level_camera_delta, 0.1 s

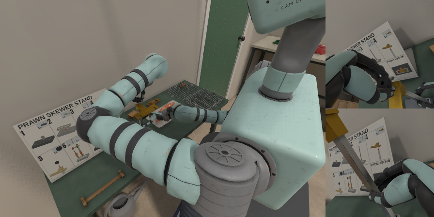R -113 573 583, -69 31 -66, -69 0 72, 7, tips 13 31 105, 19 50 105, 6 50 105. L -119 412 579, 1 100 4, 96 0 -28, 18, tips 13 -22 105, 21 -52 106, 5 -54 105. Base. Camera 727, -1 63 78, 100 2 0

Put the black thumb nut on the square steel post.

R500500500500500500493t502517494i499493498m499492497 L501502500499499501485t502483495i498510497m500507497 B500500500
